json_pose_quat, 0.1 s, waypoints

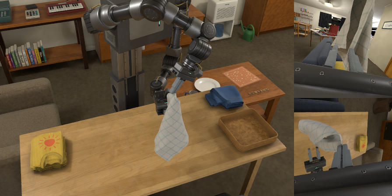R 561 -144 1251, -3 -57 -82, -5 -82 57, 2. L 509 -90 1023, 94 -30 17, -30 -95 0, 27. Base. Camera 1330 -777 2037, -64 42 -64, 54 84 0
{"right": {"position": [0.561, -0.144, 1.251], "rotation": [0.301, 0.953, -0.027, -0.007], "gripper": 0.002}, "left": {"position": [0.509, -0.090, 1.023], "rotation": [0.119, 0.636, -0.099, 0.756], "gripper": 0.027}, "base": [0.000, 0.000, 0.000]}

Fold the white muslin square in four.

{"right": {"rotation": [0.300, 0.953, -0.023, -0.006], "gripper": 0.000}, "left": {"position": [0.516, -0.090, 1.024], "rotation": [0.116, 0.636, -0.097, 0.756]}}
